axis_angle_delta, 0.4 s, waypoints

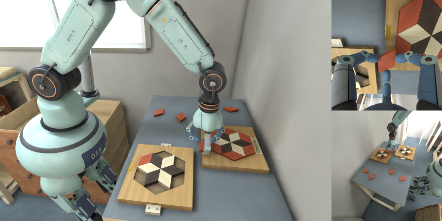R 481 63 54, 0 1 -100, 95 -30 0, 40, tips 0 -28 133, 24 15 133, -24 14 133. Base. Camera 522 -455 509, -28 80 -53, 95 32 -2

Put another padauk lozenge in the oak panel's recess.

position: -3.4 -9.5 -0.1; rotation: -0.55 0.09 -0.83 1.1; gripper: 2.6; thumb: 0.0 0.3 -0.1; index: -0.2 -0.2 -0.1; middle: 0.3 -0.3 -0.2
base: 0.0 0.0 0.0
